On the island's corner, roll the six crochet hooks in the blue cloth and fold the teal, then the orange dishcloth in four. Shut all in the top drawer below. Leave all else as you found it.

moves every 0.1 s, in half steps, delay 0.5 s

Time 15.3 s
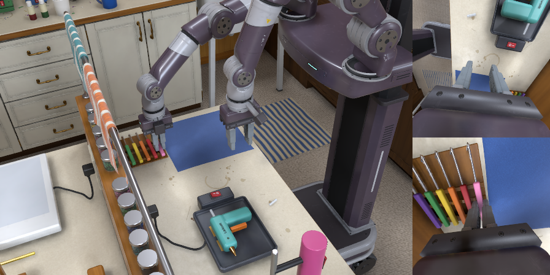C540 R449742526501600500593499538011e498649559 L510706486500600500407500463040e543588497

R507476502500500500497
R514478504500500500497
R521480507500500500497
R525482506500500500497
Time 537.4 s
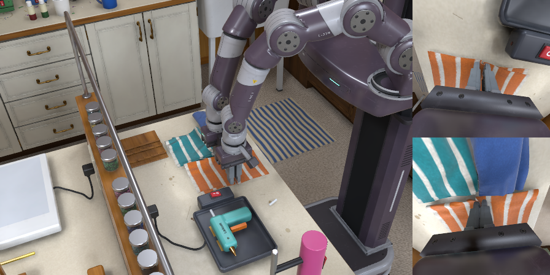C540 R498745510502600494593500537005e523628536 L506745490499600502407500462009e537625489

hold
hold
hold
hold
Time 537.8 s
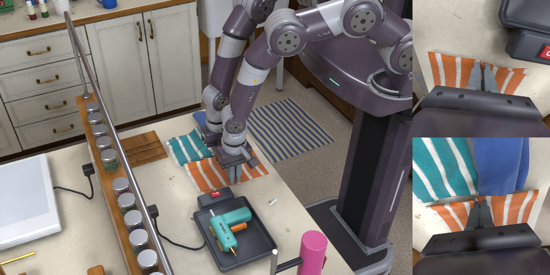C540 R498745510502600494593500537005e523628536 L506745490499600502407500463009e537625489

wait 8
R504500502 L503498500
R504494502 L503494500
R501490502 L503488500
R501486502500500500495 L503484500
R503484500 L503484500
R503484500 L503486500
R501486502 L503486500
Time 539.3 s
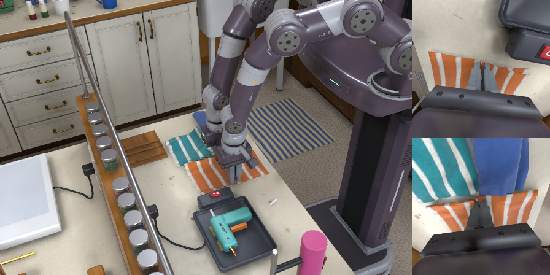C540 R498744510503600494593500537003e523627536 L506744490499600503407500463009e537625489

R501486502 L501486502
R500486500 L501486502
R502486499 L503486500
R503486500 L503486500
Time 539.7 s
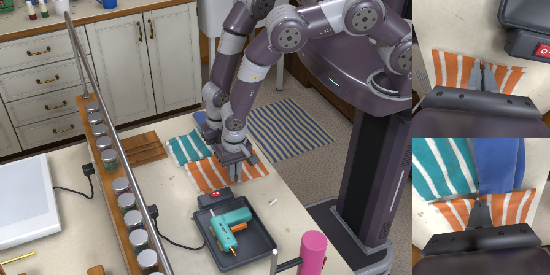C540 R498741510503600494593500537002e524624537 L506741490499600503407500463009e538622489

R503484500 L502486499
R501484502 L500486500
R501486502 L501486502
L501490502
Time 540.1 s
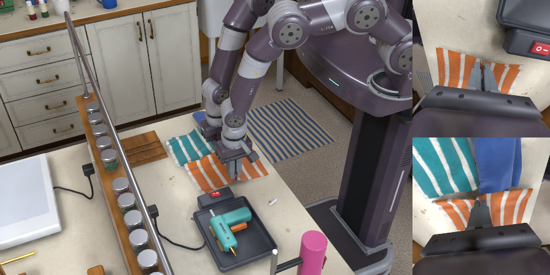C540 R498739510503600494593500537002e524622537 L506738490499600503407500463009e539619489

hold
hold
hold
R500488500 L502490499
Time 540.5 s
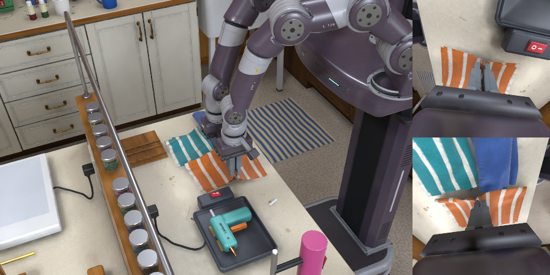C540 R498736510503600494593500537002e525620538 L506736490499600503407500463009e539617489

R500478500 L503480497498498501500
R503476500 L502476499
R503476500498498501500 L503476500
R500476500 L502478499
R499478498 L500478497
